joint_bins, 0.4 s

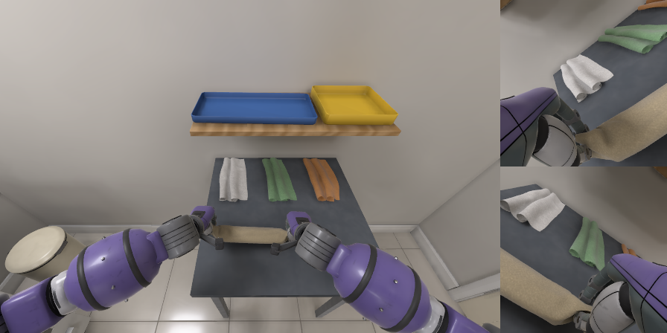R joints 29 37 -49 117 -1 -74 61, 404 -126 59, 3 0 -100, 100 -6 3, 0, tips 17 45 121, 21 59 125, 4 57 124, -13 53 122. L joints 39 41 -58 113 6 -67 62, 423 126 57, 3 0 -100, -100 6 -3, 0, tips 15 -47 121, 22 -58 126, 4 -53 123, -12 -52 122. Torso joints 495. Base. Head 0 45. Camera 132 0 631, 71 0 -70, 0 -100 0

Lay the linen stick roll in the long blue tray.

130 130 131 135 128 126 125 0 128 128 128 128 128 128 128 128 128 128 128 128 129 130 131 137 125 122 129 0 128 128 128 128 128 128 128 128 128 128 129 128 128 128 128 128 128 128
